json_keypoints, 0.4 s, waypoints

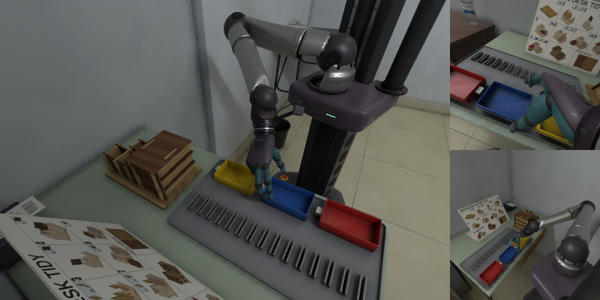R 415 105 70, -14 40 -91, 94 34 0, 96, tips 15 -10 123, 24 104 125, 6 104 125, -10 40 66, -21 39 59. Base. Camera 767 361 558, -44 -61 -66, -79 61 -5
{"arm": {"points": [432.1, 57.7, 178.5, 360.5, 85.4, 69.5, 469.5, 125.1, 69.8], "thumb": [15.2, -10.4, 123.3], "index": [23.8, 104.0, 124.9], "middle": [6.0, 104.3, 125.4], "ring": [-9.7, 40.1, 66.0], "little": [-21.1, 39.1, 59.4]}, "base": [0.0, 0.0, 0.000]}

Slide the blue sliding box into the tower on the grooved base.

{"arm": {"points": [432.3, 56.5, 136.3, 360.7, 84.3, 27.3, 469.7, 123.9, 27.5], "thumb": [15.3, -10.5, 123.2], "index": [23.8, 104.2, 125.2], "middle": [6.0, 104.5, 125.4], "ring": [-9.8, 40.2, 65.7], "little": [-21.0, 39.3, 59.4]}}
